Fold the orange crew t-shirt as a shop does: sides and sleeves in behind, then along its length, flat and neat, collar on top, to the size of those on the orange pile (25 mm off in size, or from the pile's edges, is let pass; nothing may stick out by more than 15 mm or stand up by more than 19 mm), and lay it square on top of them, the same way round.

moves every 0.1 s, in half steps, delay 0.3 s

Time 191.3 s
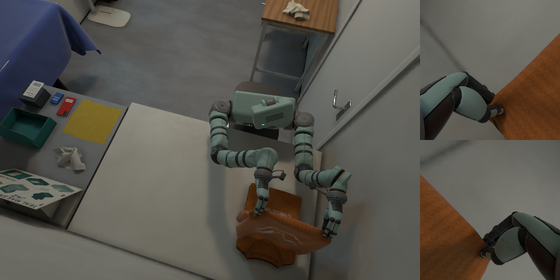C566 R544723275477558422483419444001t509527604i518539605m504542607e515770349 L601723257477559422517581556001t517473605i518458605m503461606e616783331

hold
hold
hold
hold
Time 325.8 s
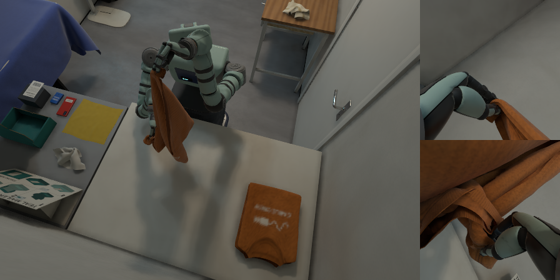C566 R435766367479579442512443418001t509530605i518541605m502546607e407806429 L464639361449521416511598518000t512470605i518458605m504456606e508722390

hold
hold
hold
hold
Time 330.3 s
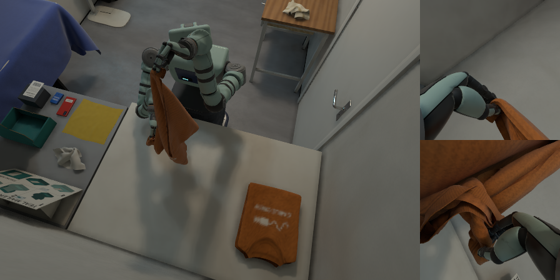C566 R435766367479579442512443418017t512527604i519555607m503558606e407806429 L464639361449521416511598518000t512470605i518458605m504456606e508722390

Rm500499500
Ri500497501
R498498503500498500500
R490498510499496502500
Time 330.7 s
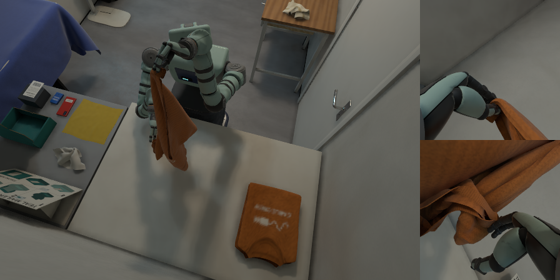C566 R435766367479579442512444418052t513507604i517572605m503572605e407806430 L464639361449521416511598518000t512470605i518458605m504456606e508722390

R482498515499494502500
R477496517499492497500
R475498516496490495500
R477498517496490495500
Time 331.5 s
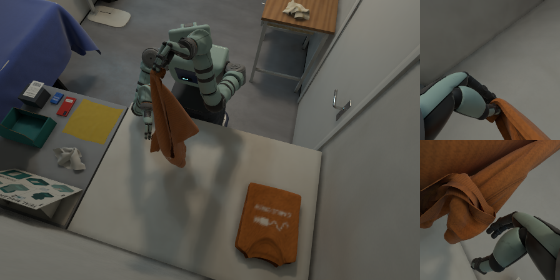C566 R428766371487578438519441421051t513507604i517570605m503571605e399809435 L464639361449521416511598518000t512470605i518458605m504456606e508722390

R475496516496490495500
R477496517496490495500
R478498518496490495500 L502496504
R481500517496490495500
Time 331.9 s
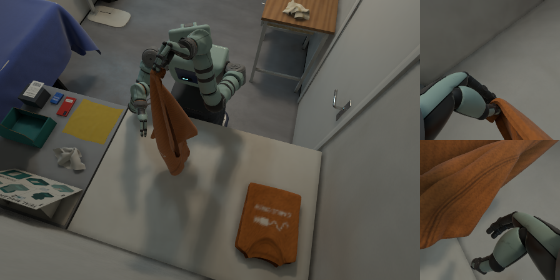C566 R423766374495577436521438424051t513507604i517570605m503571605e393811441 L464639361449521416511598518000t512470605i518458605m504456606e508722390

R484502516497488494500
R485502514497486494500
R485502514496486495500
R485502514496486495500
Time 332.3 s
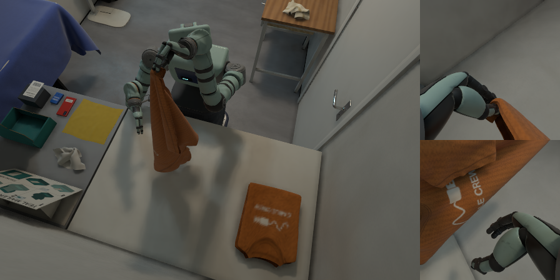C566 R418767378504574433526435429051t513507604i517570605m503571605e388813447 L464639361449521416511598518000t512470605i518458605m504456606e508722390

R487502515497486494500
R486502517499486495500
R484504516499486495500
R479504516497486494500
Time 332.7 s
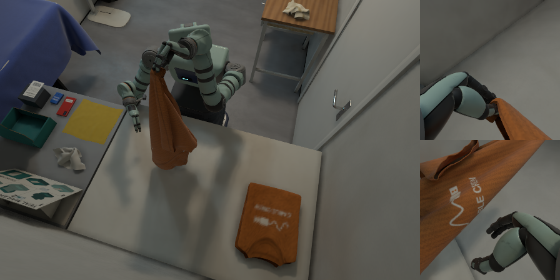C566 R415768381515572432530431434051t513507604i517570605m503571605e385816454 L464639361449521417511598518000t512470605i518458605m504456606e508722390

R494498506498500499500
R493498505
hold
R492502502
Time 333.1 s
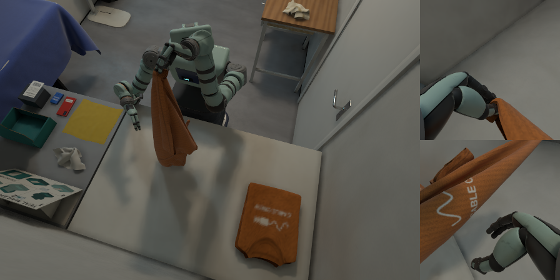C566 R414768382520571432533430437051t513507604i517570605m503571605e383817458 L466639360449521416511598518000t512470605i518458605m504456606e508722390

hold
R494498506500500500500
hold
R492500502
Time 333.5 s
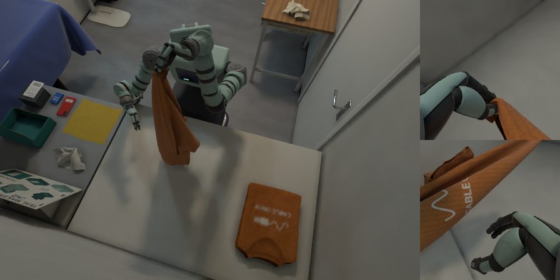C566 R414767382520570432533430437051t513507604i517570605m503571605e383817459 L466639360449521417511598519000t512470605i518458605m504456606e508722390

R493498505500500500500
R493494508498500499500e487492506
Re475486516
R500498500e472484516
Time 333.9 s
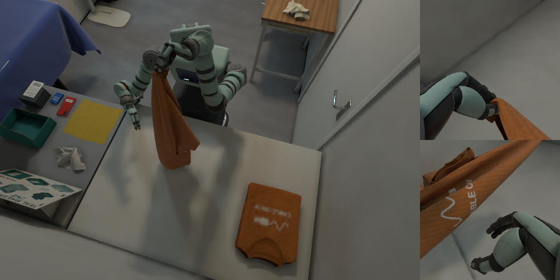C566 R414767383520570432533430437051t513507604i517570605m503571605e383817459 L465639361449521417511598518000t512470605i518458605m504456606e507722390

Re481490512
hold
hold
hold
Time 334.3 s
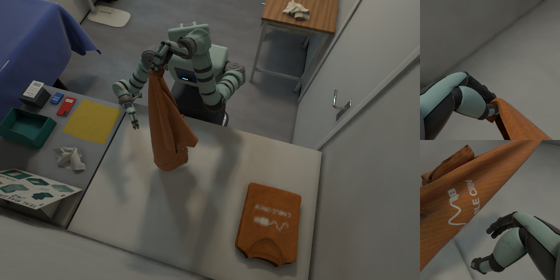C566 R412767384520570431533429438051t513507604i517570605m503571605e378814462 L463639361449522417511598518000t512470605i518458605m504456606e508722390

hold
hold
hold
R503496502
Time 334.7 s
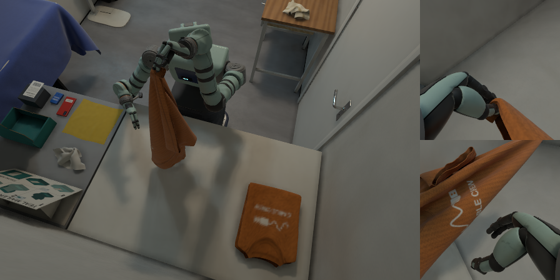C566 R413767384520570431533429438051t513507604i517570605m503571605e377814462 L464639361449521416511598518000t512470605i518458605m504456606e508722390

hold
hold
hold
hold
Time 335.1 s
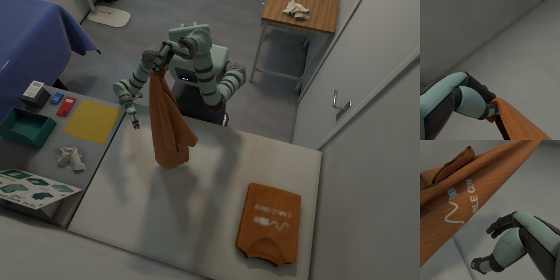C566 R413767383520570431533429438051t513507604i517570605m503571605e377814462 L464639361449521416511598518000t512470605i518458605m504456606e508722390

hold
hold
hold
hold
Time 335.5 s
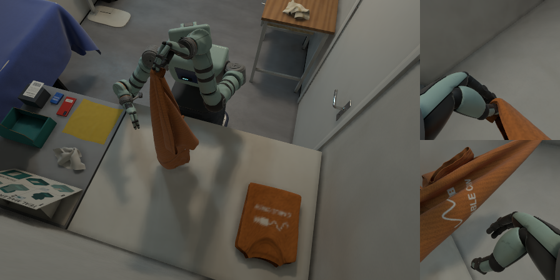C566 R413767383520570431533429438051t513507604i517570605m503571605e377814462 L464639361449521416511598518000t512470605i518458605m504456606e508722390

hold
hold
hold
hold
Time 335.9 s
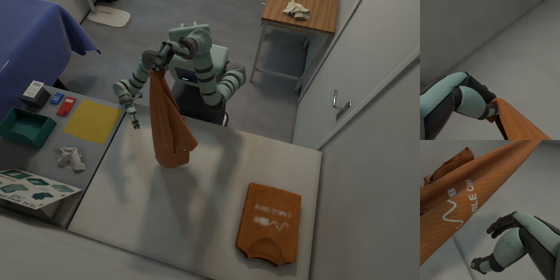C566 R413767383520570431533429438051t513507604i517570605m503571605e377814462 L464639361449521416511598518000t512470605i518458605m504456606e508722390

hold
hold
hold
hold
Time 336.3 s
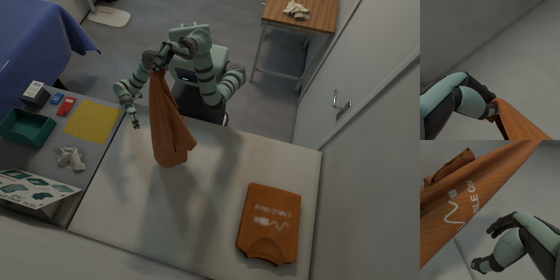C566 R413767383520570431533429438051t513507604i517570605m503571605e377814462 L464639361449521416511598518000t512470605i518458605m504456606e508722390

hold
hold
hold
hold
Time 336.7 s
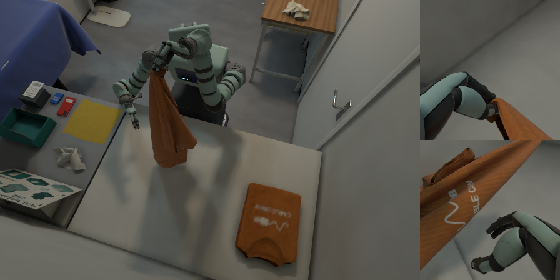C566 R413767383520570431533429438051t513507604i517570605m503571605e377814462 L464639361449521416511598518000t512470605i518458605m504456606e508722390

hold
hold
hold
hold
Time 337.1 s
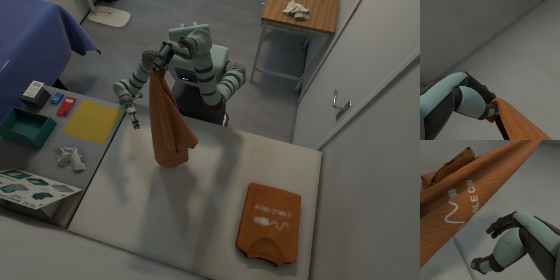C566 R413767383520570431533429438051t513507604i517570605m503571605e377814462 L464639361449521416511598518000t512470605i518458605m504456606e508722390

hold
hold
hold
hold
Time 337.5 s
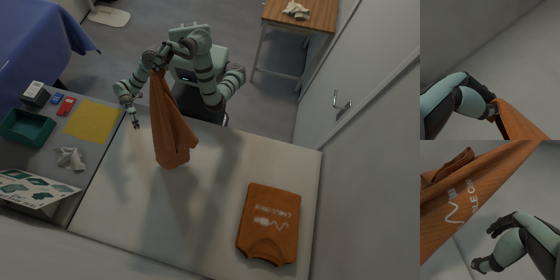C566 R413767383520570431533429438051t513507604i517570605m503571605e377814462 L464639361449521416511598518000t512470605i518458605m504456606e508722390

hold
hold
hold
hold
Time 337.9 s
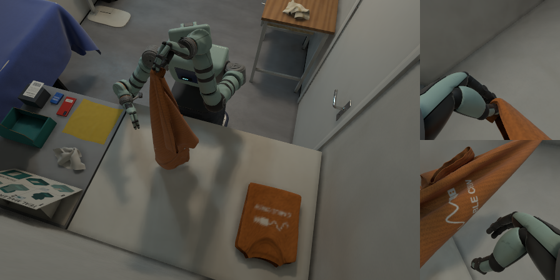C566 R413767383520570431533429438051t513507604i517570605m503571605e377814462 L464639361449521416511598518000t512470605i518458605m504456606e508722390

hold
hold
hold
hold
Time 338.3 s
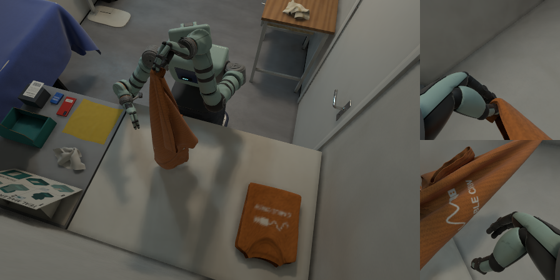C566 R413767383520570431533429438051t513507604i517570605m503571605e377814462 L464639361449521416511598518000t512470605i518458605m504456606e508722390

hold
hold
hold
hold
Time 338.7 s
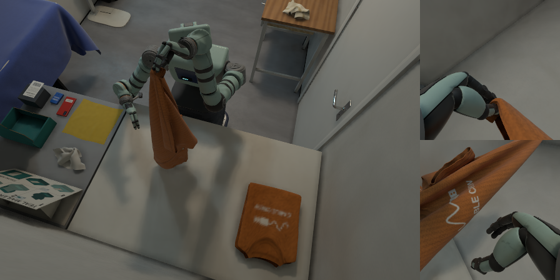C566 R413767383520570431533429438051t513507604i517570605m503571605e377814462 L464639361449521416511598518000t512470605i518458605m504456606e508722390

hold
hold
hold
hold
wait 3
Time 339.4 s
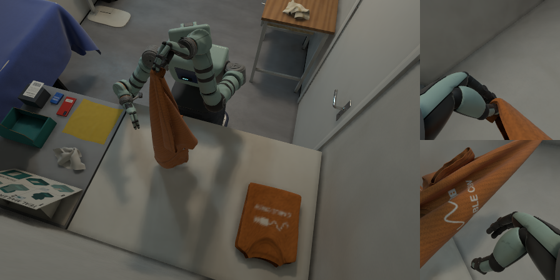C566 R413767383520570431533429438051t513507604i517570605m503571605e377814462 L464639361449521416511598518000t512470605i518458605m504456606e508722390

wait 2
R503494502e489490507 L503498502
R502486504e470470520 L503500502
R502478504e461454528 Le503504495
R502474504e464444530 L502498504e505502496
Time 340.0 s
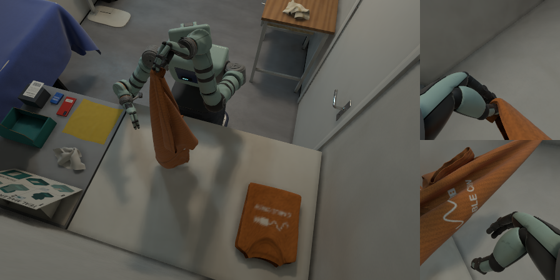C566 R413767383520570431533429438051t513507604i517570605m503571605e377814462 L464639361449521416511598518000t512470605i518458605m504456606e508722390

R502468504e471440530 Le505502496
R502464504e475436527 Le506502497
R503462502e478432526 Le508502498
R502460501e481430526 Le508502498
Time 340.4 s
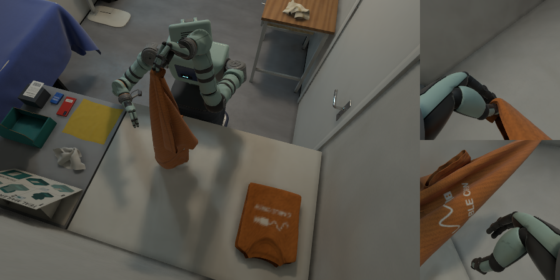C566 R413762384520570431533429438051t513507604i517570605m503571605e370804467 L464639361449521416511598518000t512470605i518458605m504456606e508722390

R502458501e484430523 Le510500499
R503458502e485432522 Le509500501
R503460502e487434518 Le509500501
R502464501e488438516 Le510498503
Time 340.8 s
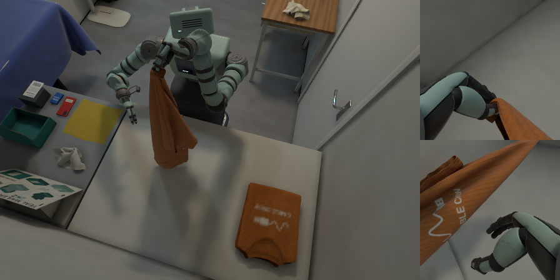C566 R413755384520570431533429438051t513507604i517570605m503571605e364789473 L464639361449521416511598518000t512470605i518458605m504456606e510721389

R503468499e489442515 L503496502e508498502
R503472499e490448513 Le508498502
R502476501e490454510 Le506498501
R502482501e489462507
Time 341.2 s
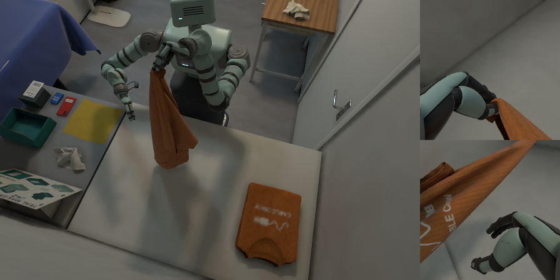C566 R413746384520570431533429438051t513507604i517570605m503571605e361774478 L464639361449521416511598518000t512470605i518458605m504456606e512721390

Re490472506 L503494502
L503494502
hold
hold
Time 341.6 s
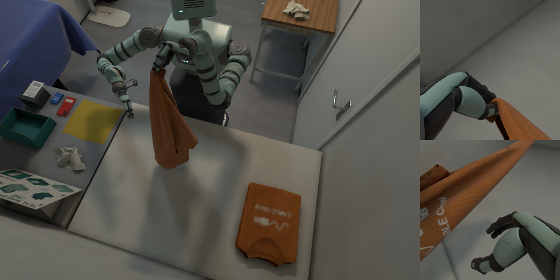C566 R413742384520570431533429438051t513507604i517570605m503571605e359763480 L464639361449521416511598518000t512470605i518458605m504456606e513721390

hold
hold
hold
hold
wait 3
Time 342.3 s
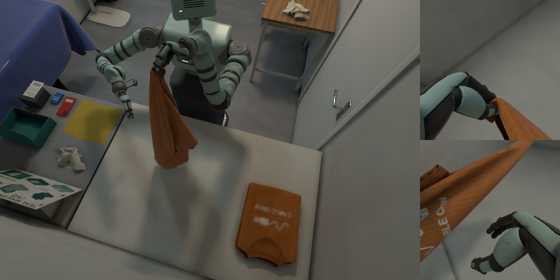C566 R413742383520570431533429438051t513507604i517570605m503571605e358761481 L464639361449522416511598518000t512470605i518458605m504456606e513721390

hold
R509504501498500499500 L505496496500492500500
R517512498497502498500 L505496487502486501500
R519514499495502497500 L503496483503484499500
R519514499495502497500 L503496483503482499500
R519514499497502498500 L504496484502482501500
R519514499497502498500 L504496484501482498500
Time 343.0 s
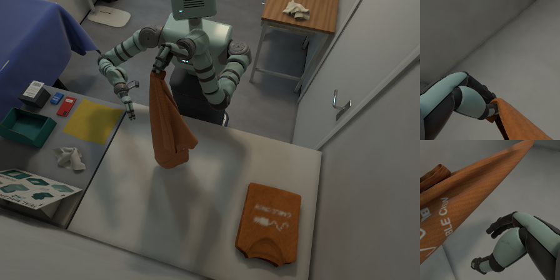C566 R415744383521568430531428439051t513507604i517570605m503571605e360765480 L464639358455522413510597520000t512470605i518458605m504456606e512720391

R519514499498502496500 L504494484501482498500
R519514499498502496500 L506494485502482501500
R519514499495502497500 L504496484502482501500
R519514499495502497500 L504496484503484499500
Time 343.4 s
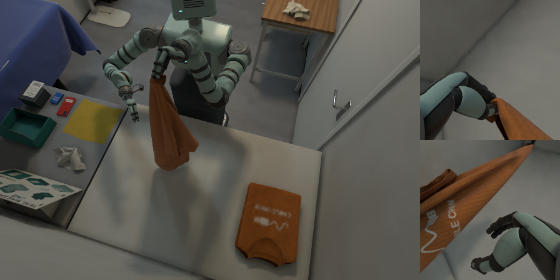C566 R418748382521566428529425440051t513507604i517570605m503571605e364772479 L465639354468524408508597523000t512470605i518458605m504456606e511718391

R517514498497502498500 L504496484503484499500
R520512498497502498500 L504496484500482500500
R523514500497504498500 L502496485500482500500
R523514500497504498500 L501496487502482501500
